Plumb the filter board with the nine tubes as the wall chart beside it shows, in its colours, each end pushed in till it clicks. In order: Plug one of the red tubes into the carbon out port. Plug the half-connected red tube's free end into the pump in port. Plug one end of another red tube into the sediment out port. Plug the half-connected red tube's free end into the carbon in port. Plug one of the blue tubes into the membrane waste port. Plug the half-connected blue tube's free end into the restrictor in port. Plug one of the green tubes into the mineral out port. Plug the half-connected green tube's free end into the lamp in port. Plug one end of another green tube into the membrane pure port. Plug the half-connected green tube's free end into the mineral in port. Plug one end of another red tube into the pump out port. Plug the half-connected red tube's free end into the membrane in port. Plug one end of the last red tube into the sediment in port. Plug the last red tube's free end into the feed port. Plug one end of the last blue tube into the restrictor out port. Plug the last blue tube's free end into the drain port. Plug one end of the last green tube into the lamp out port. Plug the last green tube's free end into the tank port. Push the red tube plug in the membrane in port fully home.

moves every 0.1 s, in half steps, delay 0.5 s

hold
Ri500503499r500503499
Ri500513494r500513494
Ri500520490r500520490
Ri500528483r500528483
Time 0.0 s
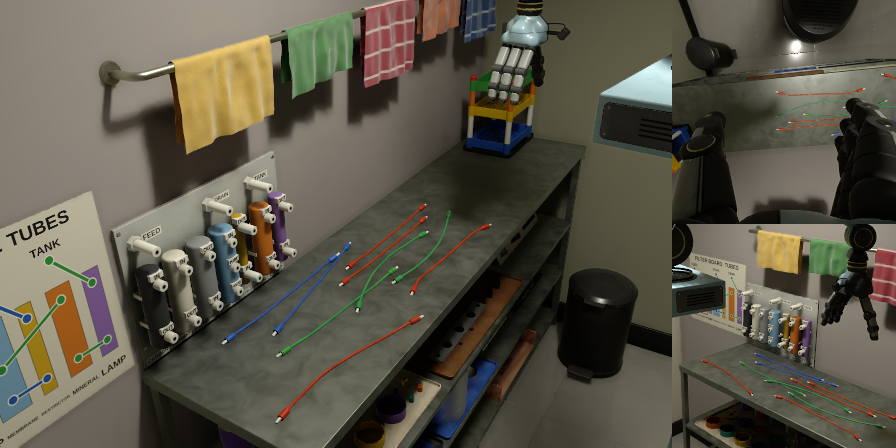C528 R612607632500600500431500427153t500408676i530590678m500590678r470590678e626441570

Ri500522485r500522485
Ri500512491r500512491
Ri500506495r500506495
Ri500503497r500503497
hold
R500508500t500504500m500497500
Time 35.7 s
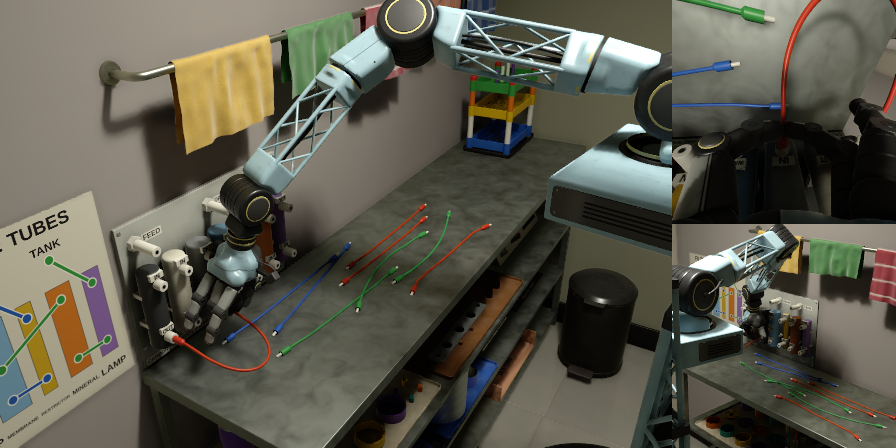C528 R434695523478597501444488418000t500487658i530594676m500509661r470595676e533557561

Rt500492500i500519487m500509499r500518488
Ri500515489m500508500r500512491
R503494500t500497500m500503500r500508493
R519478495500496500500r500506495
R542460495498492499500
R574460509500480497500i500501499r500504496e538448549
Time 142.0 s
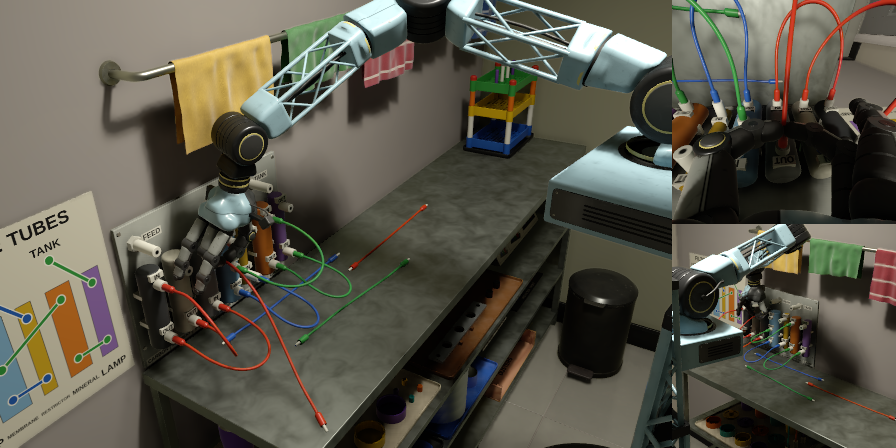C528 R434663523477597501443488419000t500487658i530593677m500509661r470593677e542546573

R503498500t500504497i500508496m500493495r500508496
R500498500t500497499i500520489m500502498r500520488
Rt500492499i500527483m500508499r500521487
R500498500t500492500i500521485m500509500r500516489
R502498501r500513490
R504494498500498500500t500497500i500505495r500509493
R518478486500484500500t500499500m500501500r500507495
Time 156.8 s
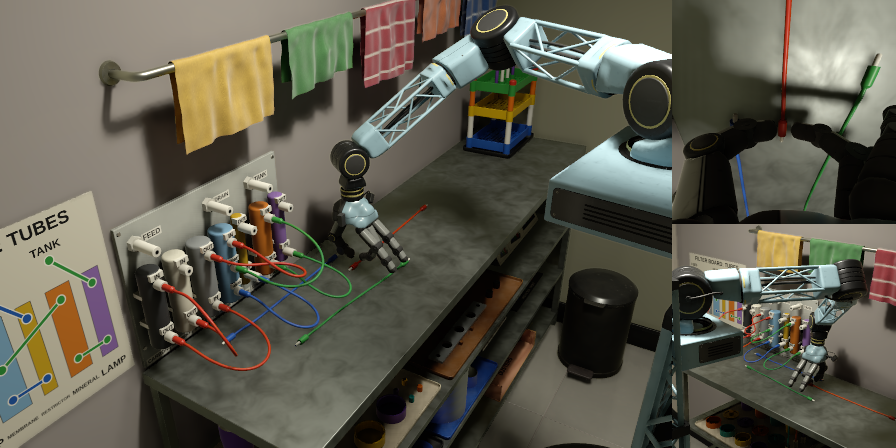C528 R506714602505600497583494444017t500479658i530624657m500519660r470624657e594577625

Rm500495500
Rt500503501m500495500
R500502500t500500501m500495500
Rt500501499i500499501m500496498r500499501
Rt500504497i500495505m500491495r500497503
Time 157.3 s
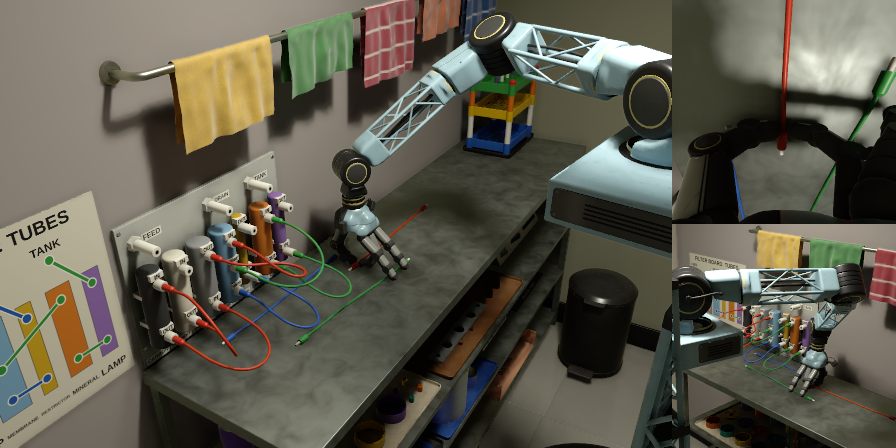C528 R506716603504600497583495444006t500484657i530624657m500513660r470624657e593578625

Rt500507496i500493506m500488493r500494505
Ri500492506r500492506
Ri500492506r500492506
R500500500i500492506r500492506
R500498500i500492505r500492505
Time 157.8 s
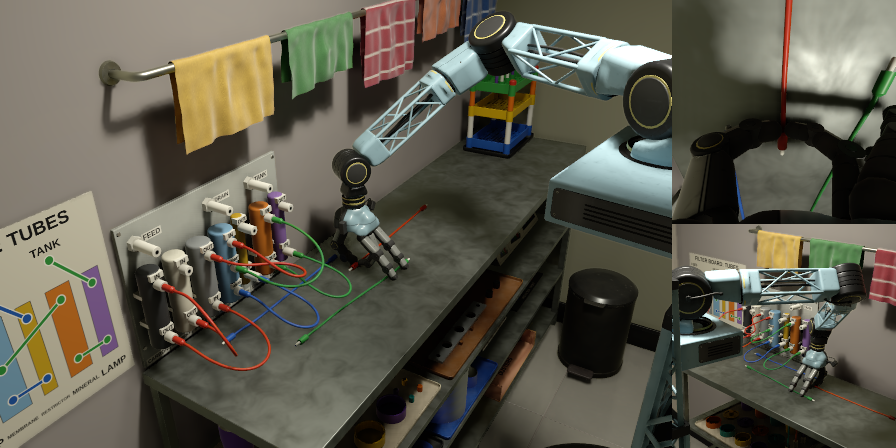C528 R506716603504600497583495444001t500485657i530622659m500510660r470623658e593578625

R500490497500502500500t500507497i500492505m500489494r500492505
R500470490500504500500t500505498i500492505m500492496r500492505
R504448478500508500500t500504499i500492505m500493497r500493504e510464503
R512430461500514500500t500503499i500492505m500495497r500493504e519448505
R523422447497520500500i500493503m500494497r500494504e520438503
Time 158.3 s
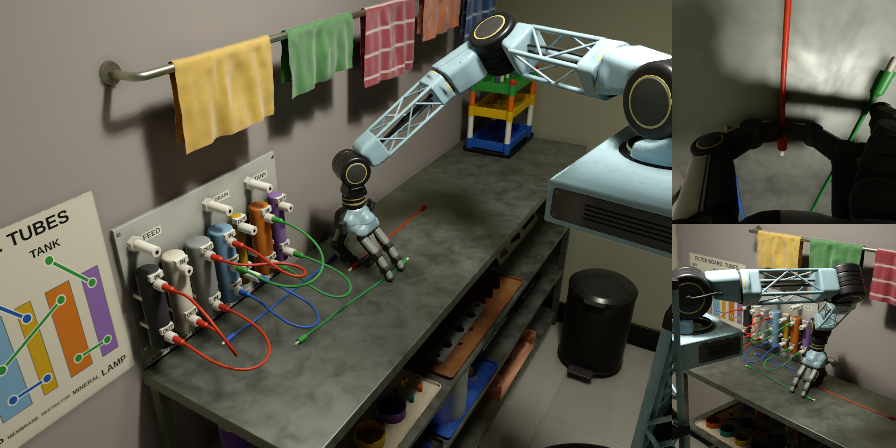C528 R506716603505600497583494444000t500486657i530612667m500509660r470612666e593578625

R532426436497526500500t500505498m500492496r500495503e520434500
R537434430498530499500t500505497i500497501m500491495r500494503e517438498
R534436423497532498500t500506497i500497501m500490494e512440494
R524438417496534499500t500507496m500489493e503446490
R508442415496534499500i500498501m500488493e489454484
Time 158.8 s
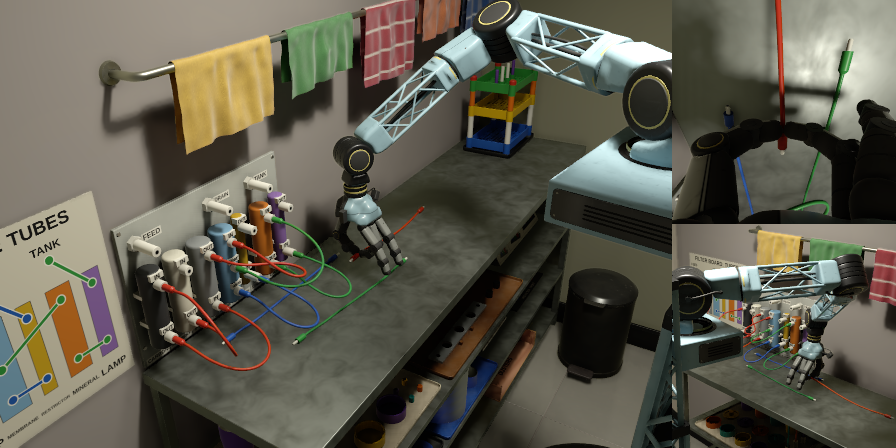C528 R509700593503600496575495434000t500486658i530598675m500510661r470600673e597567626

R492442413496534499500t500507496r500499501e476458479
R479446413497534498500e462464473
R468450414497532498500e455470470
R455454417496530499500e450476466
R448456420497528500500e445480463
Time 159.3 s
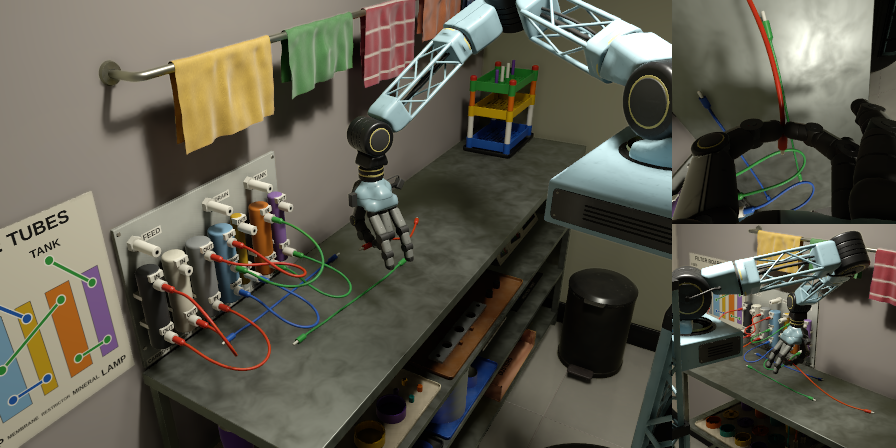C528 R515684574502600494553494416000t500486658i530595676m500509660r470596676e598551623

R440458423497528500500e442484460
R436462425497526500500e442486457
R434466426497526500500e439492455
R431466429499526502500e440492453
R429468432499526502500e441492449
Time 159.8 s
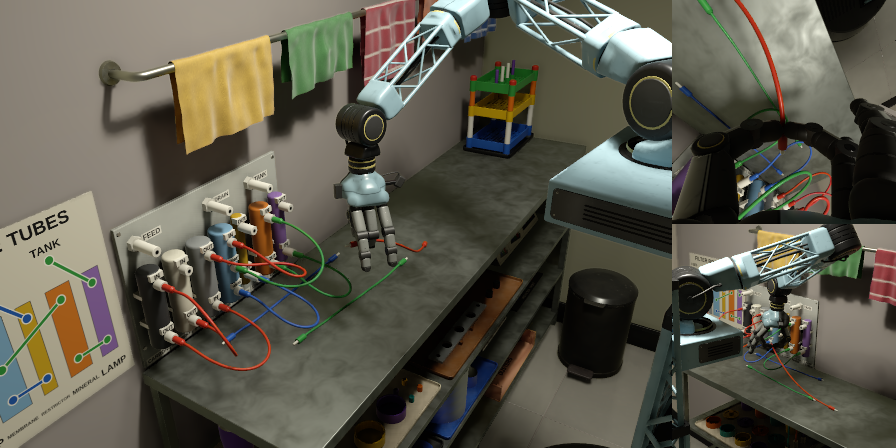C528 R505671551500600491525492404000t500486658i530595676m500509660r470595676e586542614

R426470432499526502500e440494446
R423474433499526502500e442498445
R421476436498528503500e443500443
R418482439498528503500e444504441
R414484444499528502500e442510437
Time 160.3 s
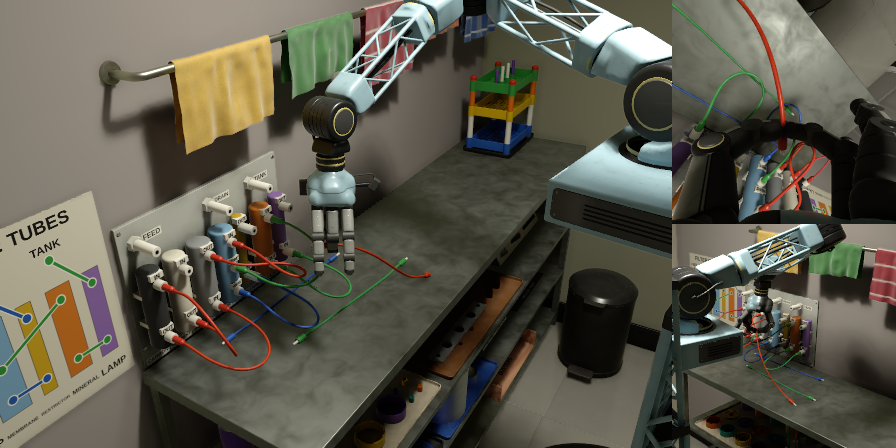C528 R485660529497600491498490400000t500486658i530595676m500509660r470595676e569539601

R411490449499530502500e443516436
R407496453499530504500e443524436
R405504459499530504500
R406516468500528503500
R410530479500526503500
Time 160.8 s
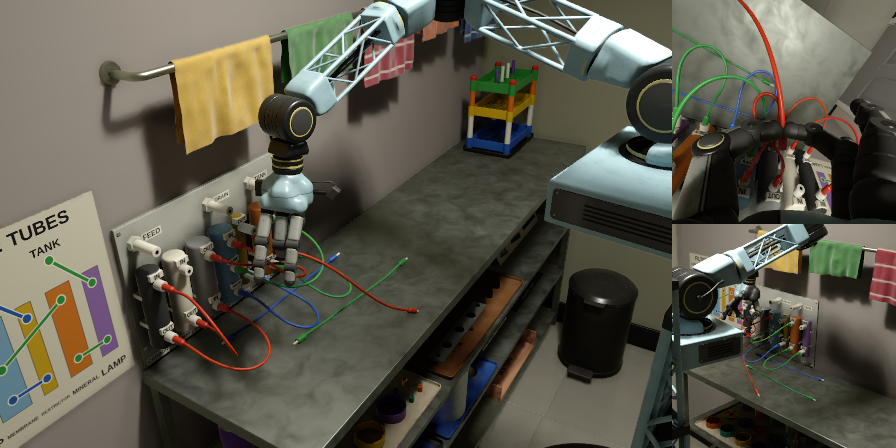C528 R462655512494599491471489405000t500486658i530595676m500509660r470595676e552540585

R425540492499520504500
R449540506499512504500e476546476
R473532512500506503500
R490518510
Rm500489494
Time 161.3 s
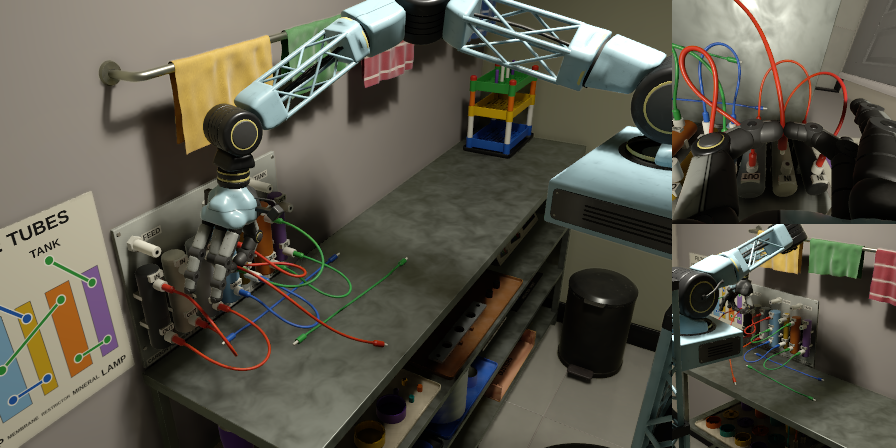C528 R439658503491599492449489415000t500486658i530595676m500509660r470595676e537549566

Rt500504498i500499501m500493496r500499500
Rt500503499i500500501m500494497r500500499
Ri500501499r500501499
Ri500502499r500503499
Rt500504498
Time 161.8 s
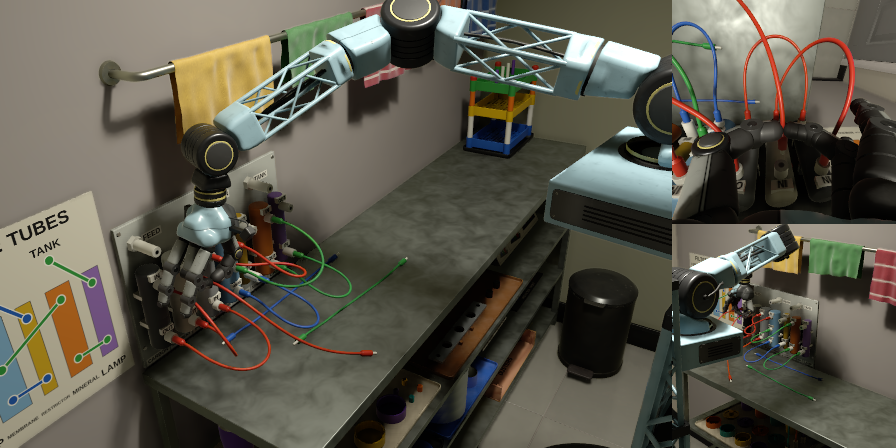C528 R431665505489599493444488418000t500486658i530595676m500509660r470595676e533556562

R498496503500502500500i500502499
R489488507500506500500r500501500
R484484511500506500500
R487492510
R492502507502502501500
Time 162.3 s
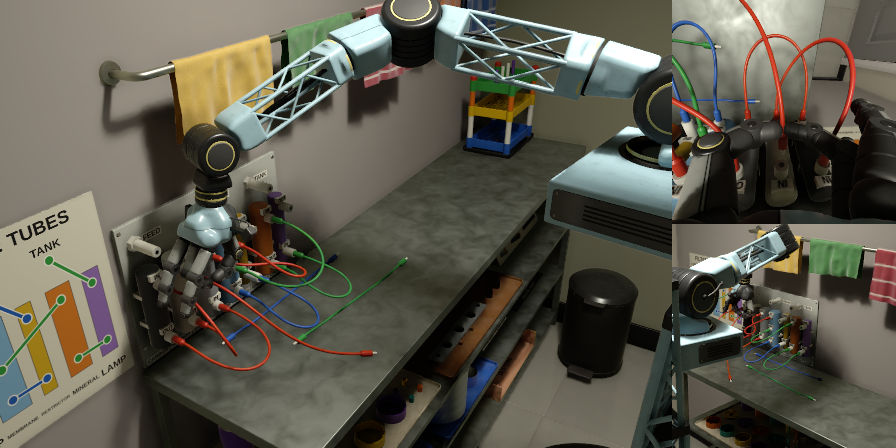C528 R431665505489599493444488418000t500486658i530597675m500510661r470597675e534556562

R492506507503500502500
R491502505505500506500
R492498504512500514500
R494494505517498521500
R491494508522498524500m500493496r500499500e507452485
